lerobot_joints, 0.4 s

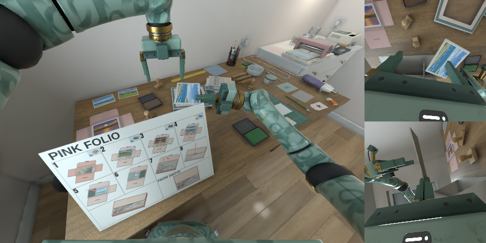R joints 49 33 -35 93 143 -65 -143, 547 -62 221, 8 100 0, 0 0 -100, 1. L joints 122 10 -99 63 148 -115 -81, 593 61 285, 0 0 -100, 16 -99 0, 108. Torso joints 237. Base. Head 0 50. Camera 188 0 516, 64 0 -77, 0 -100 0
{"right_j1.pos": 49.2, "right_j2.pos": 33.4, "right_j3.pos": -34.9, "right_j4.pos": 93.1, "right_j5.pos": 142.9, "right_j6.pos": -64.8, "right_j7.pos": -142.7, "right_grip.pos": 1, "left_j1.pos": 121.6, "left_j2.pos": 10.2, "left_j3.pos": -98.9, "left_j4.pos": 62.6, "left_j5.pos": 147.8, "left_j6.pos": -115.5, "left_j7.pos": -80.9, "left_grip.pos": 98, "t1.pos": 237.0, "forward.pos": 0.0, "left.pos": 0.0, "turn_left.pos": 0.0, "pan.pos": 0.0, "tilt.pos": 50.0}

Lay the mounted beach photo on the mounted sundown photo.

{"right_j1.pos": 49.3, "right_j2.pos": 33.4, "right_j3.pos": -34.9, "right_j4.pos": 93.2, "right_j5.pos": 142.8, "right_j6.pos": -64.7, "right_j7.pos": -142.6, "right_grip.pos": 0, "left_j1.pos": 119.0, "left_j2.pos": -3.4, "left_j3.pos": -94.1, "left_j4.pos": 48.6, "left_j5.pos": 146.7, "left_j6.pos": -119.5, "left_j7.pos": -90.9, "left_grip.pos": 98, "t1.pos": 237.0, "forward.pos": 0.0, "left.pos": 0.0, "turn_left.pos": 0.0, "pan.pos": -0.1, "tilt.pos": 50.0}
